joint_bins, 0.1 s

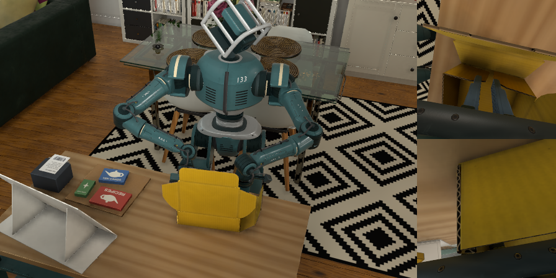R joints 78 34 -104 108 29 -71 93, 526 -108 33, 67 -1 -74, 1 100 0, 9. L joints 80 25 -85 76 88 -93 -41, 510 122 73, -14 -1 -99, 99 -2 -14, 19. Torso joints 419. Base. Camera 1765 191 1252, -81 -13 -58, -17 99 1

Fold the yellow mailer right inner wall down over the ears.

128 128 128 128 128 128 128 75 128 128 128 128 128 128 128 46 128 128 128 128
